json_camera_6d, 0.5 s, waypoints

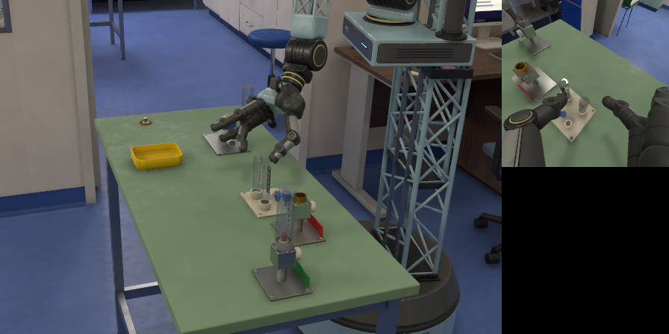R 21 -44 1635, -43 87 -25, -85 -29 44, 63, tips 0 -45 176, 30 121 160, 0 41 178, -30 121 160. Camera 791, 3 -90 -43
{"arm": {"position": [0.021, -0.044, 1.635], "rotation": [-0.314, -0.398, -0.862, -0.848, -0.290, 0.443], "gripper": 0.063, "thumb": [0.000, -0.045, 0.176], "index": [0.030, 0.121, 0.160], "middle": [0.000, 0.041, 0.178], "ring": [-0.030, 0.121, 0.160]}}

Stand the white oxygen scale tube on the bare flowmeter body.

{"arm": {"position": [0.021, -0.028, 1.641], "rotation": [-0.313, -0.400, -0.861, -0.848, -0.290, 0.443], "gripper": 0.038, "thumb": [0.000, -0.034, 0.176], "index": [0.030, 0.125, 0.156], "middle": [0.000, 0.030, 0.178], "ring": [-0.030, 0.125, 0.156]}}
